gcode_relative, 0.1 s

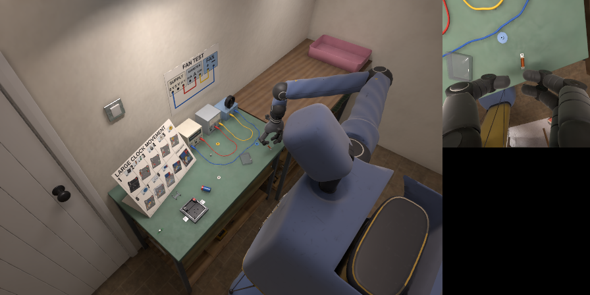R 496 -517 75, 2 1 -100, -42 -91 -2, 20, tips 0 -22 158, 15 21 160, -15 21 160. Base. Camera 2 434 1233, 44 -48 -76, -74 -68 -1

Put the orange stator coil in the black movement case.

G91 G1 X-3.6 Y-1.3 Z-2.4 A0.1 B-0.1 C1.4 S20.4
